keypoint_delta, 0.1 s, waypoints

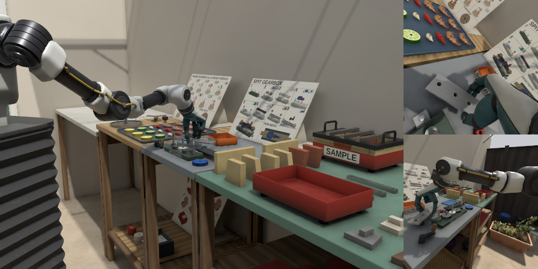R -45 346 1602, 0 100 0, 53 0 85, 39, tips 14 19 124, 24 72 126, 6 73 125, -9 40 59, -21 40 53. Base. Camera 386, 0 20 98, 100 1 0

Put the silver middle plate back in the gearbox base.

R490461471502501517499501483t502517497i499490498m500491498r500500500l500501499 B500500500
